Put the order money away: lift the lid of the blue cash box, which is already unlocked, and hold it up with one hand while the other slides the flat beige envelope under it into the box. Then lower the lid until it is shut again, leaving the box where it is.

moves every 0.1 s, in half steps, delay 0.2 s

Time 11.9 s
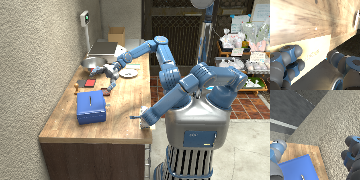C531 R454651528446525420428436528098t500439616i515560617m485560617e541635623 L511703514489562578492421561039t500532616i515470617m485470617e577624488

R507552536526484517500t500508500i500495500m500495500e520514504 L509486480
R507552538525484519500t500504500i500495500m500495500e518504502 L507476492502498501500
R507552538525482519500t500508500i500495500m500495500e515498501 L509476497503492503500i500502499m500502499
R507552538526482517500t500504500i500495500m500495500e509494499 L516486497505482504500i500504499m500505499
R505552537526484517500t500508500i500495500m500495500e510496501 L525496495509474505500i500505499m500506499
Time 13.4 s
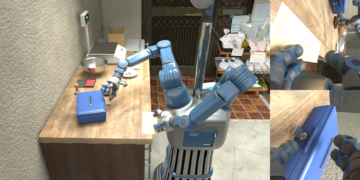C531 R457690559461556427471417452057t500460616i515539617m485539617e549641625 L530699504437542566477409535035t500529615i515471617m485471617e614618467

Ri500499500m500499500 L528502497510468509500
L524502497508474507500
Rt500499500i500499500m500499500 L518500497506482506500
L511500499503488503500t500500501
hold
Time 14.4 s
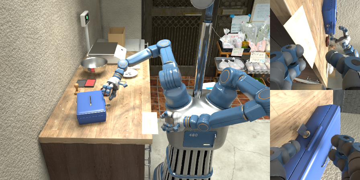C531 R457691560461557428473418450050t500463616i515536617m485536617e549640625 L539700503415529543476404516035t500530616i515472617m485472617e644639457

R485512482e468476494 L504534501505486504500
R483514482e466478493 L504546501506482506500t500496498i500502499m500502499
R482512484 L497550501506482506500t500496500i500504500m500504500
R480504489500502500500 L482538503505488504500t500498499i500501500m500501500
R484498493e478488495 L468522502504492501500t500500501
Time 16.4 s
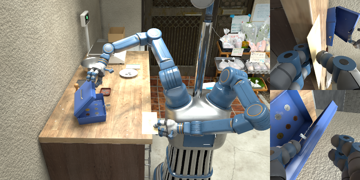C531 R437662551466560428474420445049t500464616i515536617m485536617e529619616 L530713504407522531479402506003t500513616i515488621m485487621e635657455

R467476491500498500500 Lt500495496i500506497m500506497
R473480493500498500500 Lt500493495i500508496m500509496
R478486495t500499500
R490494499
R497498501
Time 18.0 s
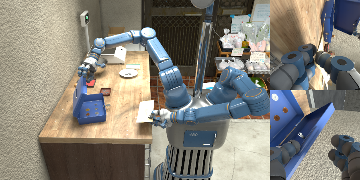C531 R428654549468562428475421444050t500463616i515536617m485536617e519616611 L520695506416535540467406512000t500510615i515493619m485494619e628638457

L415462540497500482500
R500500500500498500500 L414470543498494487500
L414476543499488491500
L414482545499482491500
L415486548498480493500
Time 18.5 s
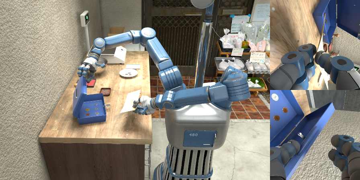C531 R428654549469562428475421444050t500463616i515536617m485536617e519616610 L498684516425551543451414516000t500510615i515493619m485494619e605626467

L417486547497480495500
Rt500501501 L426486541497482495500
L444490530499486497500
L462494519499488497500
L481498506
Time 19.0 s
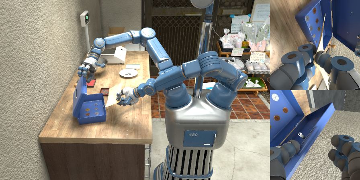C531 R428654549469562428475421444050t500463616i515536617m485536617e519617610 L476680529423556531443418509000t500510615i515493619m485494619e582610493

hold
L501502498
Rt500500499
hold
hold
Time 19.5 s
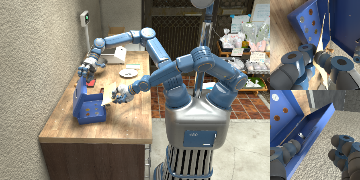C531 R428654549469562428475421444050t500463617i515536617m485536617e519617610 L470679531422557526442419506000t500510615i515493619m485494619e577608501

hold
hold
hold
L484504497500498500500
L464512495
L444518492500496500500e468562489
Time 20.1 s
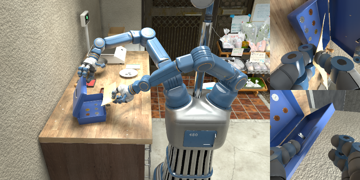C531 R428654549469562428475421444050t500463616i515536617m485536617e519617611 L470679531422557526442419506000t500510615i515493619m485494619e577608501

L432522490e461580489
L428524489500494500500e459586497
L435524493501494498500e461578510
Rt500499500 L444522498e463566524
L451522503500496500500e467560529
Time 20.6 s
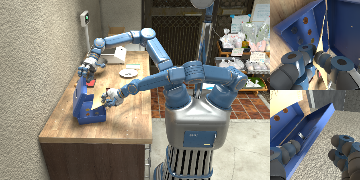C531 R428654549469562428475421444050t500463616i515536617m485536617e519617610 L454685529422558523441419504000t500510615i515493619m485494619e569625500

L456520507
L462522507500496500500
L468524507
L475526506500498500500
L484528503500498500500
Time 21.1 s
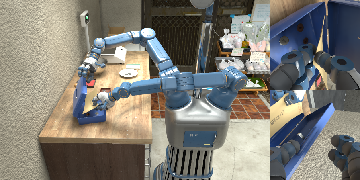C531 R428654549469562428475421444051t500462616i515536617m485536617e519617610 L442691530422559521440420502000t500510615i515493619m485494619e560642507

Rt500501500 L492526504
L497516501
hold
hold
L500500500
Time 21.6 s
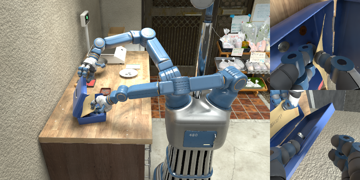C531 R428654549469562428475421444050t500463616i515536617m485536617e519617610 L439697531422559520440420501000t500510615i515493619m485494619e557650513

hold
Lt500497497i501502499m500502499
Lt500504500i501495500m500494500
Rt500500501 Lt500509501i500490500m500489500
Lt500509500i500488498m500488499
Lt500508501i500488499m500487500
Lt500504500i500493499m500492499
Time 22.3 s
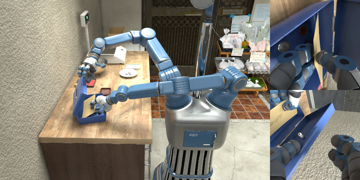C531 R428654549469562428475421444050t500463616i515536617m485536617e519617610 L439697531422559520440420501002t500514616i515490618m485490619e557650513

hold
L504502501i500499500m500495499
Rt500500499 L510492503m500495500
L516478503m499494501
L527472502
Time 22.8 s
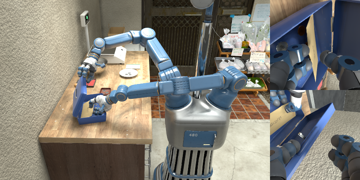C531 R427654549469562428475421444050t500463617i515536617m485536617e519617610 L438696531421559520440420501015t500520616i515482617m485484616e557650513

L535472501t500502500i500498500m499494501
L546476500m500497501
L555478499t500504500i500496500
L564478496499504502500t500504500i500496500
Rt500501500 L570474491499506502500i500496500m500499500
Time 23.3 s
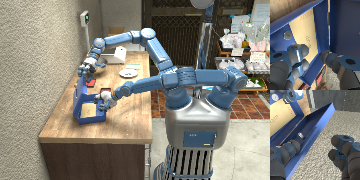C531 R428654549469562428475421444050t500463616i515536617m485536617e519617610 L448689531421558520440420501020t500521616i515481617m484477617e562636507

L572472486499510502500t500505500i500495500m500497500
L569472483499512502500t500503500i500497500m500498500
L564474477501512503500t500506500i500494500m500495500
L561474474501512503500t500502500i500497500m500497500
L556476470499510502500t500506500i500493500m500493500
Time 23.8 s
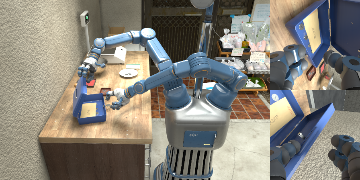C531 R428654549469562428475421444050t500463616i515536617m485536617e519617610 L466682528422557525443418505029t500527616i515476617m485475617e574615500

L552478469499510502500t500502500i500497500m500497500
L550480468499510502500t500507500i500493500m500493500
L548480463499508502500t500502500i500497500m500498500
L545482466502508501500t500507500i500493500m500493500
L541484471502508501500t500502500i500498500m500497500
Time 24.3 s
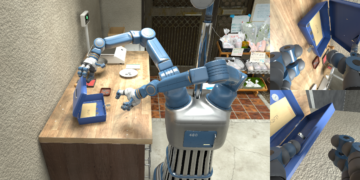C531 R428654549469562428475421444050t500463616i515536617m485536617e519617610 L481676519423555532445417510041t500532616i515469617m485469617e589615482

Rt500500501 L531488476t500506500i500494500m500494500
L520492485499504502500
L508496494
hold
hold
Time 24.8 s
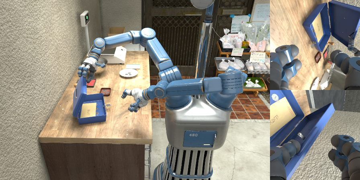C531 R428654549469562428475421444050t500463616i515536617m485536617e519617610 L490673512424554536447416513053t500538616i515463617m485463618e602623470

Rt500500499
R502502501 L500500500
R511510504500502500500t500499499
R525518508499502502500
R541530511499504502500
R551542512497504501500
R553552513497504501500
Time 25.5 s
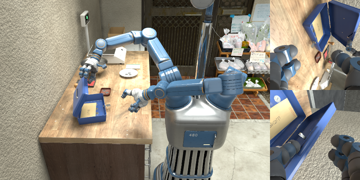C531 R430656550468561428475421444050t500463616i515536617m485536617e522617612 L490673512424554536447417513055t500540616i515462617m485462618e602624469

R551556512497504501500t500501500
R547560511497504501500
R543560510497504501500
R535558507497504501500
R529556507
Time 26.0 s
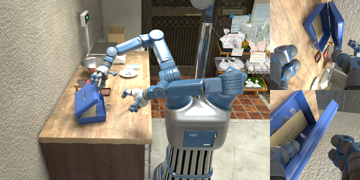C531 R444671553464559428474419447051t500462616i515536617m485536617e535623618 L490673512424554536447416513055t500540616i515462617m485462618e602624469

R522550505500502500500t500502500
R513544504500504500500
R508536502
R506532502
R504526501500500500500t500503500
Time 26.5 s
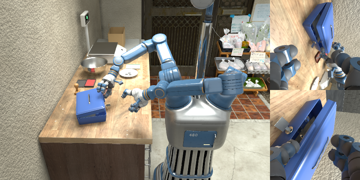C531 R451685555461558428473418449051t500462616i515536617m485536617e540630622 L490673512424554536447416513055t500540616i515462617m485462618e602624469

R502522501e494502500
R502518501t500501500e492496498
R500516500t500499500e494500500
R500514500e494504500
R500510500e496504501
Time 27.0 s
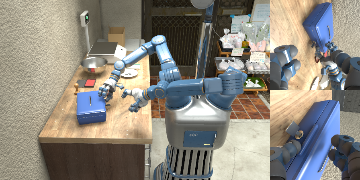C531 R452692555461558428473418449049t500464616i515536617m485536617e540632622 L490673512424554536447416513055t500540616i515462617m485462618e602624469

R500506500e496502499
hold
hold
hold
R512500508t500499500i500501500m500501500
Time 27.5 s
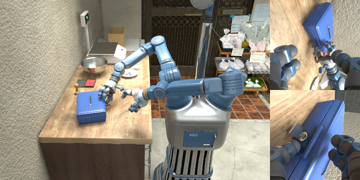C531 R452695555461558428473418449050t500463616i515536617m485536617e539633622 L490673512424554536446417513055t500540616i515462617m485462618e602624469

R525498514t500497500i500503500m500503500
R534490524e540488500
R538480531e549476497
R536466537t500495500i500505500m500505500e551470491
R527452540t500497500i500503500m500503500e547462486
